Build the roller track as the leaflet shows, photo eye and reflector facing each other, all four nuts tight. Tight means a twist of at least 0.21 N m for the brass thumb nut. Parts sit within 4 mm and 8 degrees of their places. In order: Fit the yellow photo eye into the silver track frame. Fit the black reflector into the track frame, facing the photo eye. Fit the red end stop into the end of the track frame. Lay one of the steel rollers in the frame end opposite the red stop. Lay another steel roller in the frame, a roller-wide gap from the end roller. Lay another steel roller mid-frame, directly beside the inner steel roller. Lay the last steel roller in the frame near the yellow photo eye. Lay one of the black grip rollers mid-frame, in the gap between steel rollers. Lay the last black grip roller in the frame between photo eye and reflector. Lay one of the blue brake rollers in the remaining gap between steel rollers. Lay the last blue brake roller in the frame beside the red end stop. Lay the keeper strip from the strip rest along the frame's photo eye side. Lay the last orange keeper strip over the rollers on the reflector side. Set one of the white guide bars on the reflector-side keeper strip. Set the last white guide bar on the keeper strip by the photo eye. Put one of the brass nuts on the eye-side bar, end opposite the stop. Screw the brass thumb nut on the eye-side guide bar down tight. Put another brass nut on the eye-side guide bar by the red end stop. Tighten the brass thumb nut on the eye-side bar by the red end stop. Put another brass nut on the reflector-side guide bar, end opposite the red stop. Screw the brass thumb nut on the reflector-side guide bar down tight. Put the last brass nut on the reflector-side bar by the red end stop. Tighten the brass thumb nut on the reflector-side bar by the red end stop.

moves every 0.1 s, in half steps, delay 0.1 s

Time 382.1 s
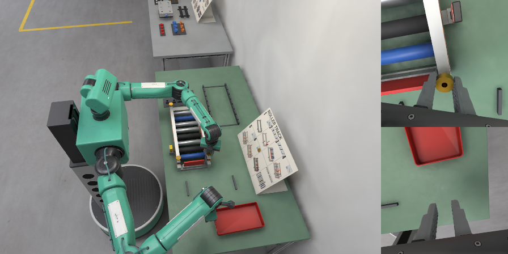C551 R530786349500600500514500401022e455746297 L539805445499600499598501480025e494755527

hold
hold
hold
hold
L497506502
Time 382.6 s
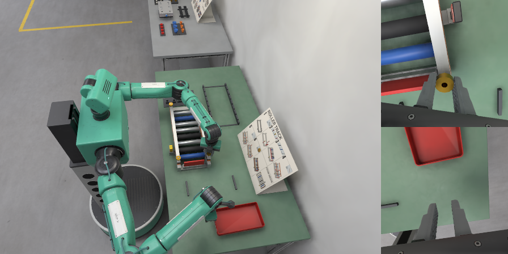C551 R529786349500600500514500401022e455746296 L539805445499600499598500480025e494755527

L497514502502508499500
L497512502502546499500
L498504501500588500500e501496494
L497500502500610500500
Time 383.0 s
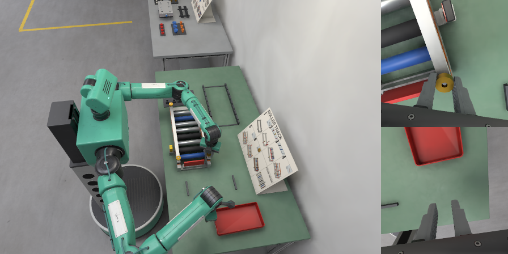C551 R529786349500600500514500401022e455746297 L539807445500600500587500451025e494755527

L497500502500614500500
L497500502500614500500e500496497
L497500502500614500500
L497500502500614500500
